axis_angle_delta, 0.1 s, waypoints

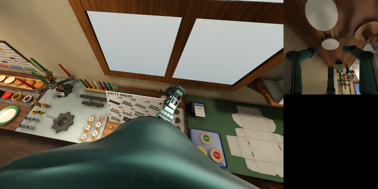R 580 -114 52, 9 51 -85, -77 58 26, 75, tips 0 -46 152, 40 23 152, -40 23 152. Base. Camera 97 11 838, 50 9 -86, 17 -99 0

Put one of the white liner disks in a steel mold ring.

position: 0.0 -0.1 -0.7; rotation: -1.00 0.01 -0.06 0.7; gripper: 7.6; thumb: 0.0 0.0 0.0; index: 0.0 0.0 0.0; middle: 0.0 0.0 0.0
base: 0.0 0.0 0.0
